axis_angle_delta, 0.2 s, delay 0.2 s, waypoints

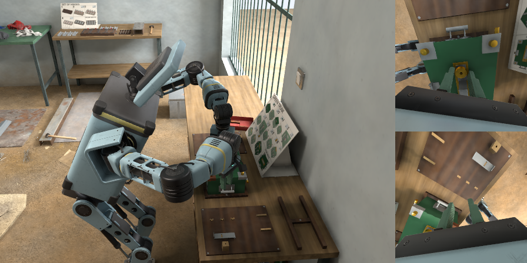R 487 -235 172, -1 0 -100, -66 -76 0, 32. L 493 78 132, 0 0 -100, 96 -28 0, 32. Base. Camera 352 -1317 1089, 1 85 -52, 100 -2 0

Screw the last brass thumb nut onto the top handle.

right position: 0.0 0.0 0.0; rotation: -0.14 -0.99 -0.04 0.5
left position: 0.0 0.1 0.0; rotation: 0.00 0.01 -1.00 2.0; gripper: 2.0
base: 0.0 0.0 0.0
